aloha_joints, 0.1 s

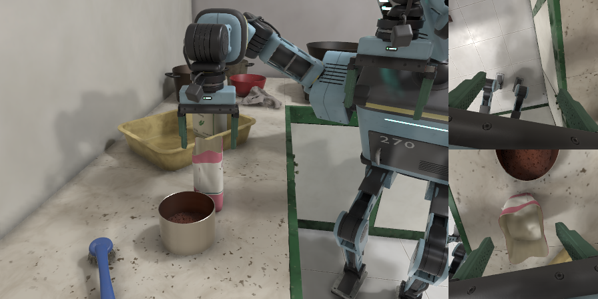R joints -5 141 49 72 123 -90 -14, 638 -358 156, 0 0 -100, 58 -82 0, 96. L joints 164 -1 -79 70 116 -109 78, 495 -56 258, 0 0 -100, 0 -100 0, 110. Torso joints 127. Camera 1136 47 439, -73 -53 -42, -59 81 0
[2.860, -0.012, -1.379, 1.220, 2.028, -1.899, 1.362, 1.00, -0.084, 2.456, 0.860, 1.256, 2.139, -1.566, -0.243, 0.87, 0.127]

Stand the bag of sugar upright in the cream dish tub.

[2.861, -0.011, -1.379, 1.221, 2.029, -1.899, 1.363, 1.00, -0.122, 2.424, 0.841, 1.328, 2.109, -1.483, -0.214, 0.87, 0.127]
